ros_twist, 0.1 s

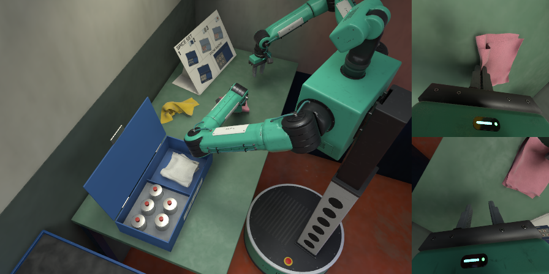R 554 -249 977, -1 0 -100, 26 96 0, 38. L 532 -33 885, 25 -28 -93, 62 -69 38, 3. Base. Camera -140 946 2135, 42 -46 -78, -75 -66 -1

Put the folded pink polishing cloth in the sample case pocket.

right_twist: {linear: {x: 0.000, y: 0.000, z: 0.000}, angular: {x: 0.00, y: 0.00, z: 0.00}}
right_gripper: {position: 0.038}
left_twist: {linear: {x: 0.022, y: -0.023, z: 0.063}, angular: {x: 0.20, y: 0.22, z: 0.00}}
left_gripper: {position: 0.000}
cmd_vel: {linear: {x: 0.000, y: 0.000}, angular: {z: 0.00}}
